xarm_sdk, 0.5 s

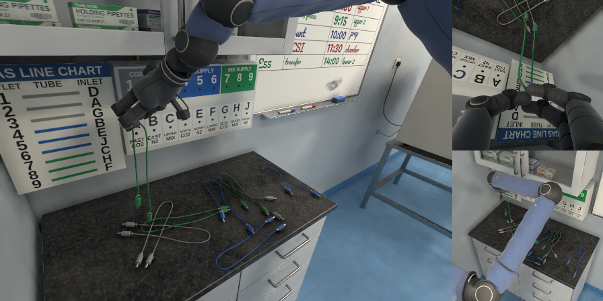R 906 -50 427, 71 9 -70, -13 99 0, 0, tips 0 -5 157, 15 8 161, -15 0 157. Base. Camera 412 258 644, 50 -73 -47, -80 -59 7
arm.set_servo_cartesian([906.5, -50.3, 426.8, 179.6, 45.8, -173.1])
arm.set_gripper_position(0)
arm.move_thumb(0.0, -5.1, 157.1)
arm.move_index(15.2, 7.7, 160.5)
arm.move_middle(-15.2, 0.3, 156.7)
base.move(0.0, 0.0, 0.0)

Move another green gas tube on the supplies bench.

arm.set_servo_cartesian([801.6, -200.0, 426.9, 179.7, 45.3, -173.1])
arm.move_thumb(0.0, 9.3, 146.5)
arm.move_index(15.2, -9.3, 150.0)
arm.move_middle(-15.2, -7.7, 150.9)
